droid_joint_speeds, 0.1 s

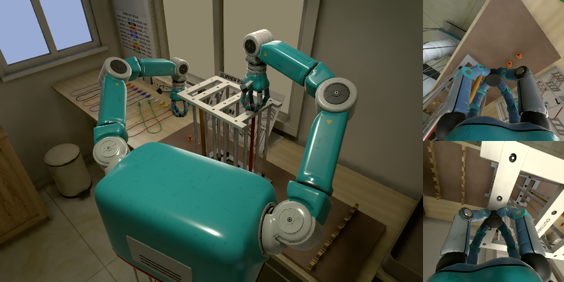R joints 123 32 -77 72 -57 102 -152, 420 -18 427, -1 0 -100, 74 67 -1, 19, tips 0 -16 122, 17 0 122, 0 17 122, -16 0 122. L joints 112 62 -120 74 -53 79 91, 525 370 236, -11 -1 -99, 32 95 -4, 20, tips 0 17 121, 17 0 122, 0 -16 122, -16 0 122. Torso joints 443. Base. Camera -402 -321 946, 69 40 -61, 48 -88 -3

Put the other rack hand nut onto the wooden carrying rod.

[0.00, 0.00, 0.00, -0.01, 0.00, 0.00, 0.00, 0.97, 0.000, 0.000, 0.000, 0.000, 0.000, 0.000, 0.000, 0.000, 0.000, 0.000, 0.000, 0.000, 0.36, -0.16, 0.06, -0.49, 0.26, 0.62, 0.67, 0.96, 0.000, 0.000, 0.000, 0.000, 0.000, 0.000, 0.000, 0.000, 0.000, 0.000, 0.000, 0.000, 0.000, 0.000, 0.000, 0.00]
